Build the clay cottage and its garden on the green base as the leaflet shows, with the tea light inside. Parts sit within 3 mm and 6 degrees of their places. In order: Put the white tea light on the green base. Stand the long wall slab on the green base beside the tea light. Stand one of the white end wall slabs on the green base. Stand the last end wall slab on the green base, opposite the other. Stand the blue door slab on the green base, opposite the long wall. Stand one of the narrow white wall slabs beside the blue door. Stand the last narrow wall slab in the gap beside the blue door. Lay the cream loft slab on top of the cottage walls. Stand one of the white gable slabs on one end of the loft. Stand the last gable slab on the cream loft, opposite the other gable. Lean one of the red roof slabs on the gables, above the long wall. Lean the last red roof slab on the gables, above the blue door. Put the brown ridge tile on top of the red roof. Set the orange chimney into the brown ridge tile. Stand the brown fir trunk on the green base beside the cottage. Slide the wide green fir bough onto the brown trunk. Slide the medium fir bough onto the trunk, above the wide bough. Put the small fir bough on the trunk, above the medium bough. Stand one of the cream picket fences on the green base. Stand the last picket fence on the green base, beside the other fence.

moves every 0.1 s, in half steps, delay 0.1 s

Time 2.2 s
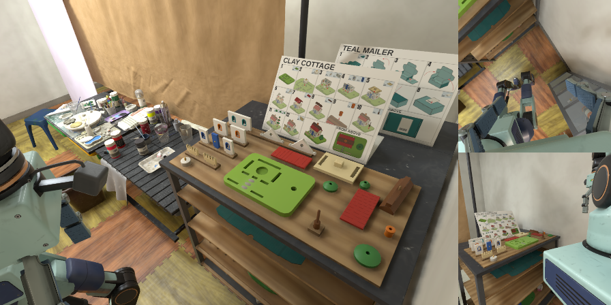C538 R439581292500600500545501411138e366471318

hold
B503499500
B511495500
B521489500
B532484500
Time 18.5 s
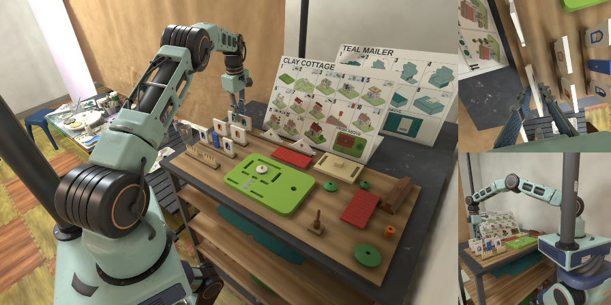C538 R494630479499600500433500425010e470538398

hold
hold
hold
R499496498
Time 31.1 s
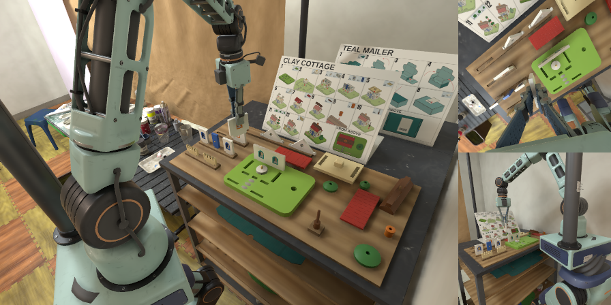C538 R496604420500600500555501416009e468493348

R515542465498470501500
R510554477500470500500e527510499
R506566485500470500500
R504570492499482498500
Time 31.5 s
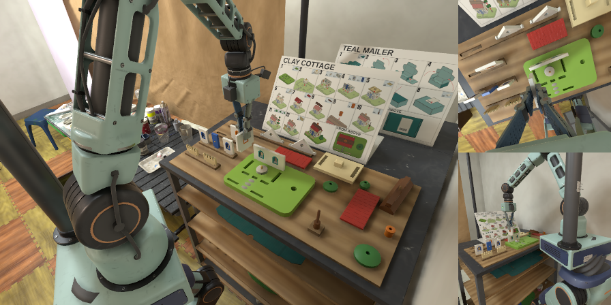C538 R498616415499600500573501431009e473495348

R500562497
R500538500
R500510500
hold
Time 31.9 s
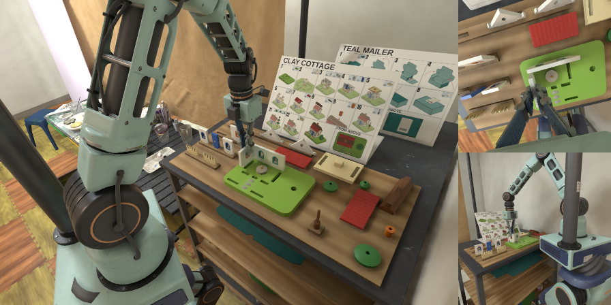C538 R498624414500600499574500433009e476498351

hold
hold
R501500502500498500500
R504502505
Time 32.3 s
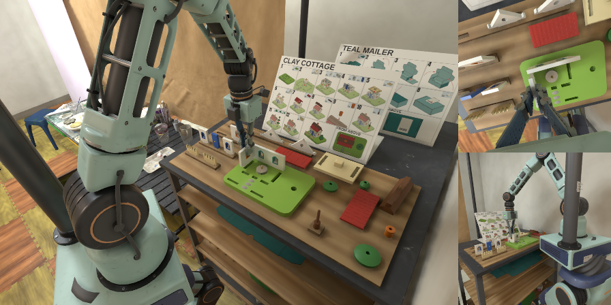C538 R498624414500600499574500433009e476498351

R507502505
R505502503
R501506502
R501508502
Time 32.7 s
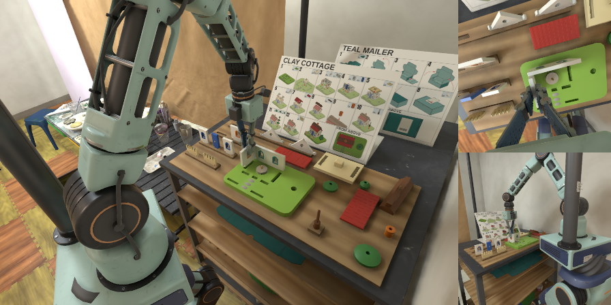C538 R499625415500600499575500433009e477499352

R500510500
R500510500
R500512500
R500512500
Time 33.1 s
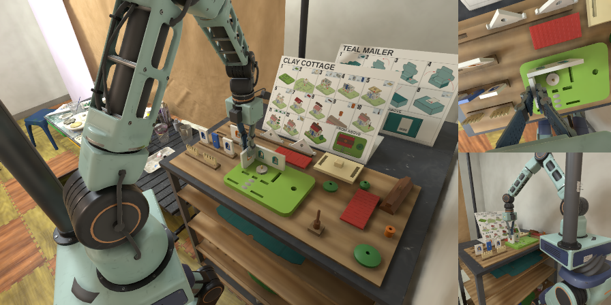C538 R499628415500600499575500433009e478500353

R500510500
R500508500
hold
hold
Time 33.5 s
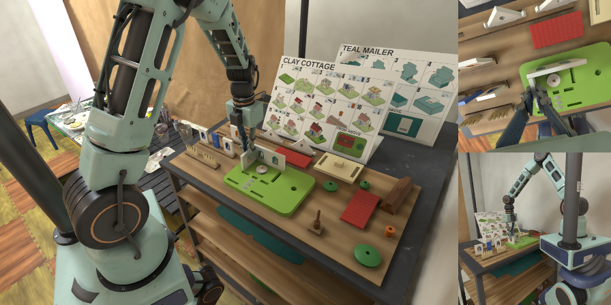C538 R500629415500600499574500433009e479500354

R500502500500500500511
hold
hold
hold
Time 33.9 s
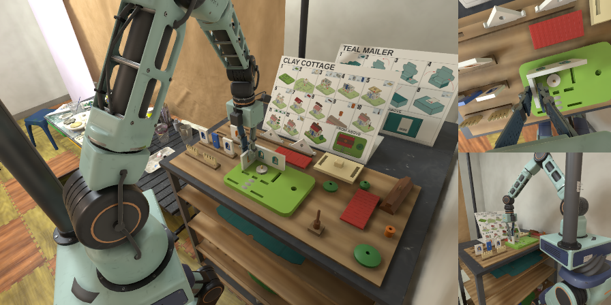C538 R500629415500600499574500433020e479501354

R500496500
R498476501500504500500
R498456501500510500504
R498446504500520500500
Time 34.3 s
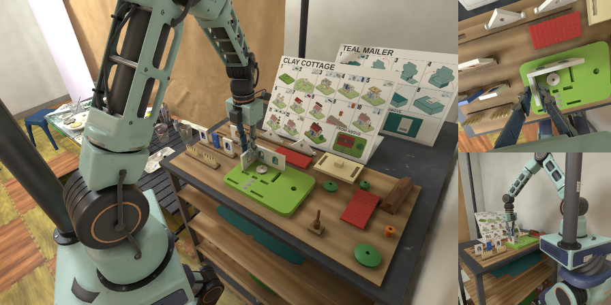C538 R499624416500600500572500431021e477499352

R499450508500530500500
R498456517500534500500
R496462521500534500500
R496468524500532500500
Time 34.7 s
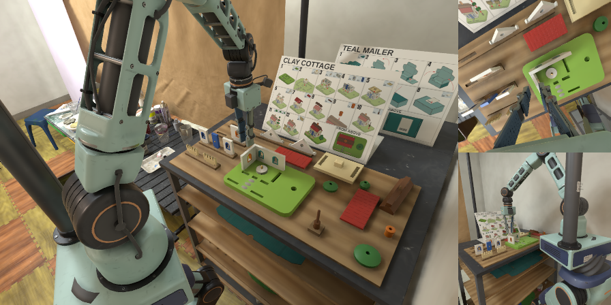C538 R499614419500600500554500416024e472496351

R494472528500532500500
R495476532500534500500
R495482535500534500500
R493486539500534500500
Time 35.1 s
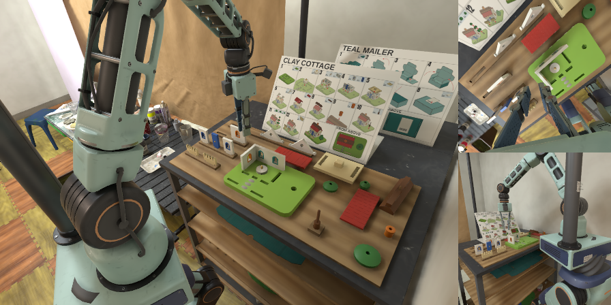C538 R497609425500600500530500405024e470496354

R493490539500536500500
R493494539500536500500
R492496538500534500500
R491498540500536500500
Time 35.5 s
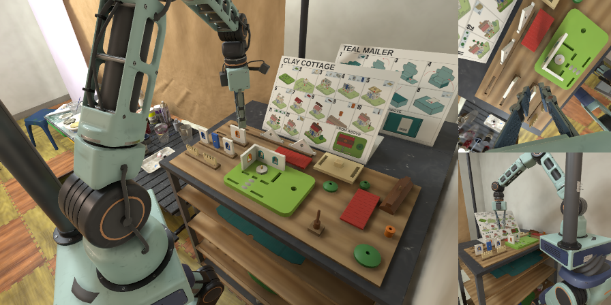C538 R495607435499600499501499400024e469499360

R493500539500536500500
R494504541502536499500
R493504542503536500500
R491508540501534502500
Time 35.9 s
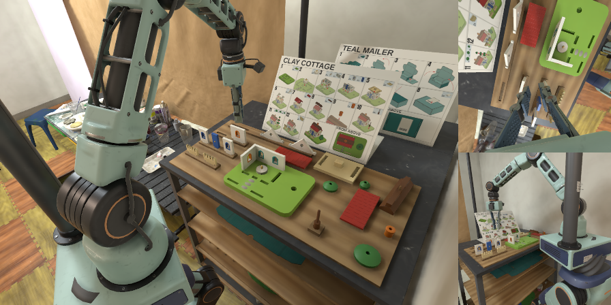C538 R494608444499600500473500404024e469503367

R493512539500534500500
R493520539502536499500
R492526535502534499500
R497532528500534500500
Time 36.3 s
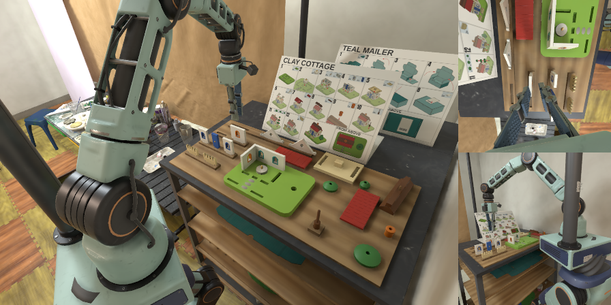C538 R492612451499600500451499413024e468508374

R498538522500532500500
R497540513502526499500
R498536507503522500500
R500522503
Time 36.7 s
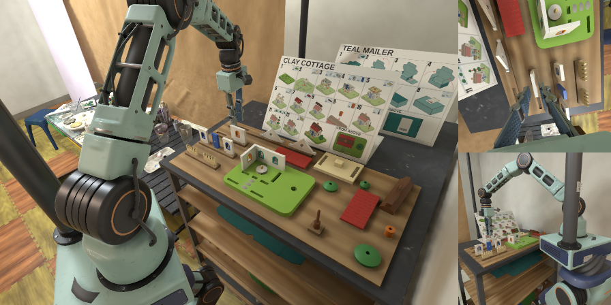C538 R492621455499600500433499426024e467513379

R500508500500504500500
hold
R500498500
hold
hold
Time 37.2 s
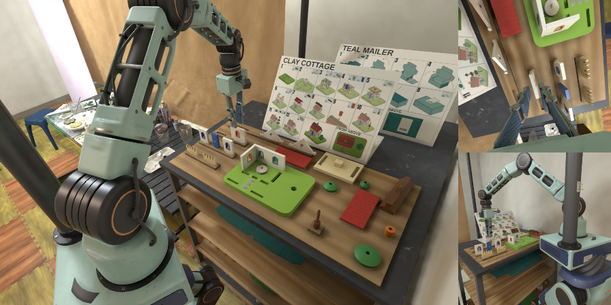C538 R492621455499600500433499426024e467513379

hold
R500516500500498500500
R502532499
R503540500e510514510
R501534502e509514508
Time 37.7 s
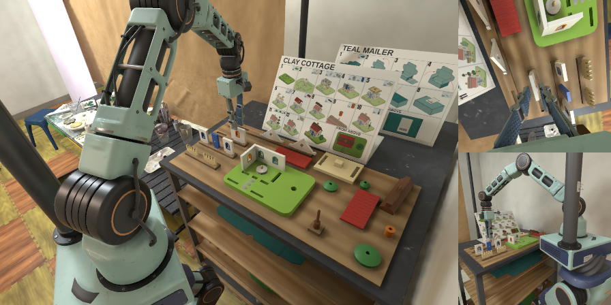C538 R492626455499600500433499426024e469515381

R500526500e505510506
R499514498e501504502
R499506498e500502500
hold
